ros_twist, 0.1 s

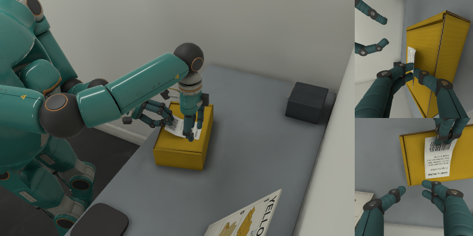R 603 -147 151, 0 1 -100, 25 97 1, 33, tips 0 -26 146, 12 24 146, -12 24 146. L 520 -52 101, 88 -15 -45, -45 8 -89, 0, tips 0 6 144, 12 -6 146, -12 -6 146. Base. Camera 638 -766 759, -9 74 -67, 100 5 -8

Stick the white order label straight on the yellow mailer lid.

right_twist: {linear: {x: 0.011, y: 0.166, z: -0.063}, angular: {x: 0.01, y: 0.00, z: 0.17}}
right_gripper: {position: 0.033}
right_thumb: {thumb_x: 0.000, thumb_y: 0.000, thumb_z: 0.000}
right_index: {index_x: 0.000, index_y: 0.000, index_z: 0.000}
right_middle: {middle_x: 0.000, middle_y: 0.000, middle_z: 0.000}
left_twist: {linear: {x: 0.000, y: -0.005, z: -0.003}, angular: {x: 0.00, y: 0.00, z: 0.00}}
left_gripper: {position: 0.000}
left_thumb: {thumb_x: 0.000, thumb_y: 0.000, thumb_z: 0.000}
left_index: {index_x: 0.000, index_y: 0.000, index_z: 0.000}
left_middle: {middle_x: 0.000, middle_y: 0.000, middle_z: 0.000}
cmd_vel: {linear: {x: 0.000, y: 0.000}, angular: {z: 0.00}}
